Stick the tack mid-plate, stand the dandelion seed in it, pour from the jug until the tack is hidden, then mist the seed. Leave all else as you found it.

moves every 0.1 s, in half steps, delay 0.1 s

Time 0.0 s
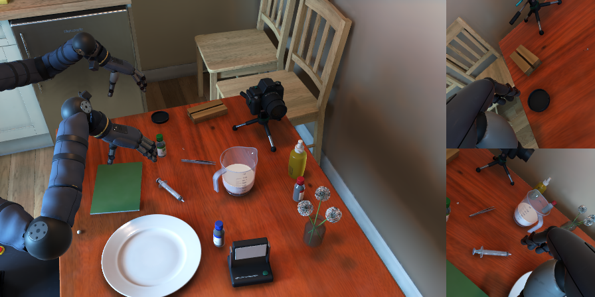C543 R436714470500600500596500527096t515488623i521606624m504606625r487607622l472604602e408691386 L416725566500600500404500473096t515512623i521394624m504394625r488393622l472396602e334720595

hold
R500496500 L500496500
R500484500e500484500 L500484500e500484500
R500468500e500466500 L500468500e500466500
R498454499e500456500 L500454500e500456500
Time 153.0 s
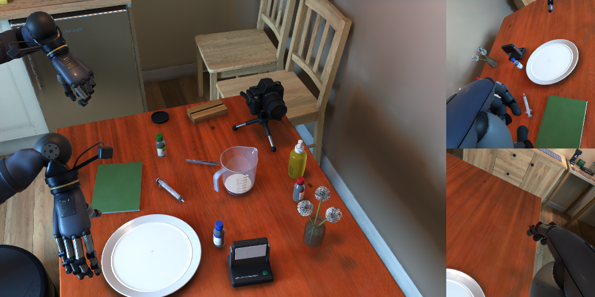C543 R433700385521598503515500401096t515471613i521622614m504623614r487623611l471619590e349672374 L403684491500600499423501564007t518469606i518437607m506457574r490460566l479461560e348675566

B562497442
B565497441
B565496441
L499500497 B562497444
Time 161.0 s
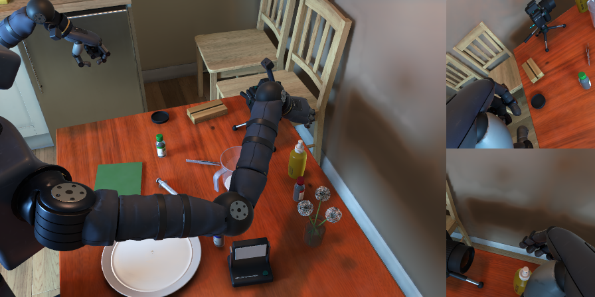C543 R549701496484585550597505524088t515496624i521599626m504598625r488600622l473597606e505687394 L400684542500600500408500460007t518469606i518437607m506457574r490460566l479461560e308675527

R576564448516476498500
R557568466513482499500
R533568486507488500500
R511556505503494499500
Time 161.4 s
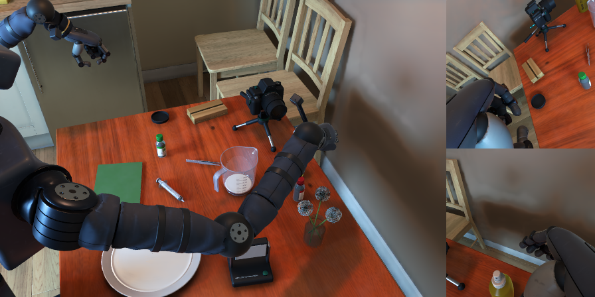C543 R564714486475580555591500541088t515496624i521599626m504598625r488600622l473597606e504692387 L400684542500600500408500460007t518469606i518437607m506457574r490460566l479461560e308675527

R499540512
R494522508500500500500
hold
R500500500
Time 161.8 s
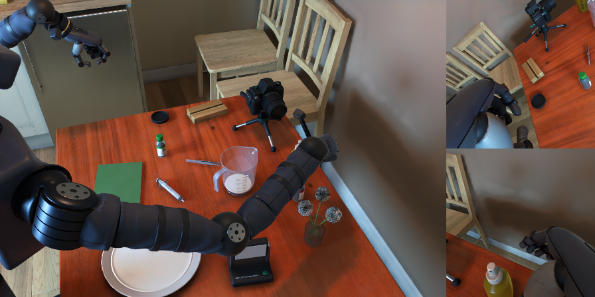C543 R565723487473579555590500543088t515496624i521599626m504598625r488600622l473597606e502695390 L400684543500600500408500460007t518469606i518437607m506457574r490460566l479461560e308675527

hold
Li500500501
Lt512494502i499494505m500500505r500500501
Lt534478500i496463510m499489532r500500517l500501506
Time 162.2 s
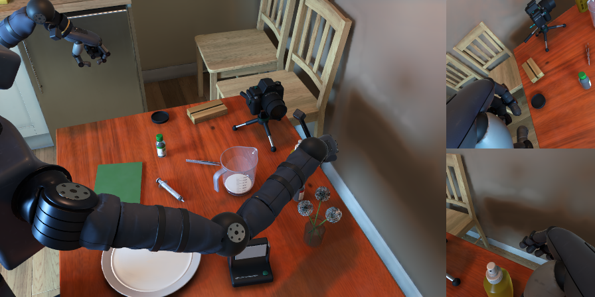C543 R565724487473579555590500543088t515496624i521599626m504598625r488600622l473597606e502695390 L400684543500600500408500460007t518469606i518437608m506457574r490460566l479461560e308675527

Lt545461489i502438501m498446551r497473548l496493529
Lt536448475i508433486m498402530r493422547l487459544
Lt509447467i508455480m500401496r493402517l478425524
Lt492461473i508482489r496424488l483428500
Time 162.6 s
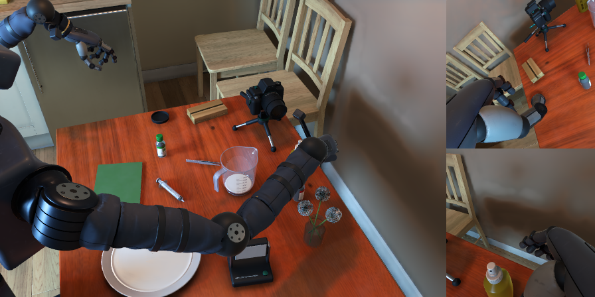C543 R565724487473579555590500543088t515496624i521599626m504598625r488600622l473597606e502695390 L400684543500600500408500460026t564435599i518378613m504408627r487436614l476454590e308675527

Lt489479484i504496496m501488491l493461489
Lt494495497i499511510m500506504r500491493l499488492
Lt498514509i492538524m499549520r500518511l500505503
Lt491530515i491569526m500589499r504570513l507539512
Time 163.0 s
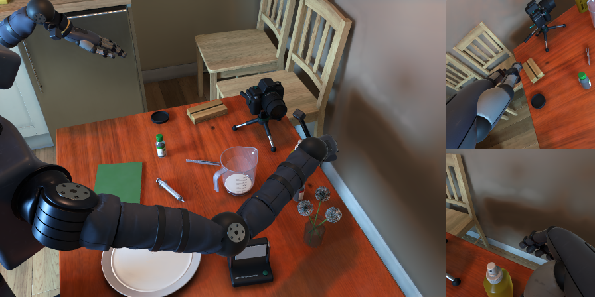C543 R565724487473579555590500543088t515496624i521599626m504598625r488600622l473597606e502695390 L400684543500600500408500460023t558397573i525362602m505355610r483360602l458385593e308675527

Lt479543511i495580514m501591468r507596480l517571493
Lt469545498i499553503m502557450r506576454l518567467
Li501528496r504532452l507539457
Lt486516496
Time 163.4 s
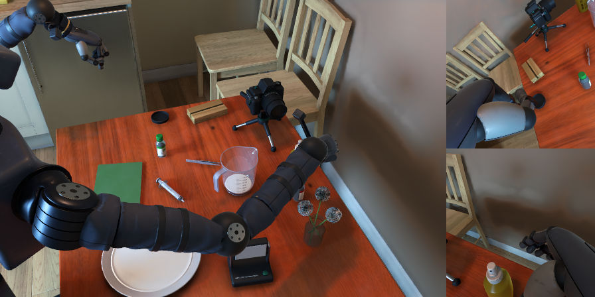C543 R565724487473579555590500543088t515496624i521599626m504598625r488600622l473597606e502695390 L400684543500600500408500460000t537437587i516442627m505453589r489455591l472452589e308675527

Lt494504497m501501496r500500492l504500490
R500502500 Lt497502499i500503499l501499497
R498512503
R495524511
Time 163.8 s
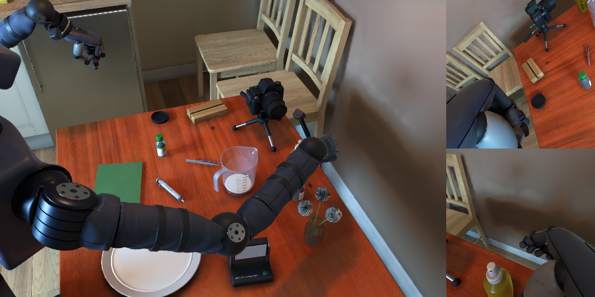C543 R565724487473579555590500543088t515496624i521599626m504598625r488600622l473597606e502695390 L400684543500600500408500460000t523454581i517451625m506456575r490460567l478462561e308675527

R490538518 Lt499501500
R487548523e492512516 Lt499500500
R489546524e493510517
R490536522
